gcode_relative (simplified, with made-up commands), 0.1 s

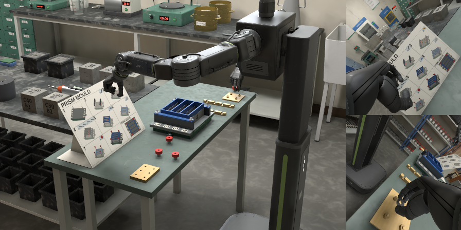R 324 -447 859, 0 0 -100, 0 100 0, 14, tips 13 26 104, 20 53 105, 5 52 105, -8 34 51, -18 33 46. L 533 403 1081, 0 -1 -100, -97 26 0, 11, tips 14 -23 91, 14 -56 92, 6 -37 62, -8 -34 56, -18 -33 50. Base. Camera -555 1891 1815, 44 -80 -41, -88 -48 -1

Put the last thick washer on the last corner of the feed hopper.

T1 G91 G1 X1.5 Y18.7 Z13.9 A0.0 B0.0 C0.0 S0.4
T1 M100 (thumb) -0.5 1.6 -0.1
T1 M100 (index) 0.3 -0.9 -0.1
T1 M100 (ring) 0.1 -0.1 -1.7
T1 M100 (little) -0.3 1.1 -1.3
T2 G91 G1 X0.0 Y0.0 Z0.0 A0.0 B0.0 C0.0 S11.2
